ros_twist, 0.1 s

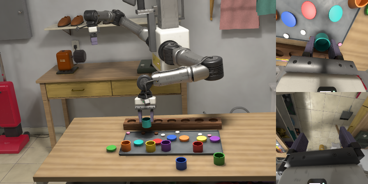R 453 -251 330, 0 0 -100, 0 -100 0, 94. L 288 617 98, 6 20 -98, 96 -29 0, 42. Base. Camera 546 2113 763, -14 -93 -33, -98 18 -8

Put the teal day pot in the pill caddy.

right_twist: {linear: {x: 0.000, y: 0.000, z: 0.000}, angular: {x: 0.00, y: 0.00, z: 0.00}}
right_gripper: {position: 0.094}
left_twist: {linear: {x: -0.141, y: -0.187, z: -0.007}, angular: {x: 0.00, y: 0.00, z: 0.00}}
left_gripper: {position: 0.036}
cmd_vel: {linear: {x: 0.000, y: 0.000}, angular: {z: 0.00}}
